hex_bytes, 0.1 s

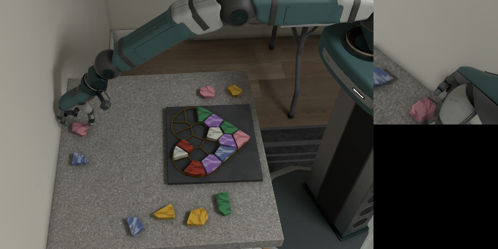R -308 1026 858, 0 100 -2, -100 0 -1, 35, tips 15 12 124, 15 82 125, 7 44 74. Base. Camera 1063, 0 77 64, 100 0 0

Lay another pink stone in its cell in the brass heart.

7FE801845800800800B25800800800800800800800800800800800800
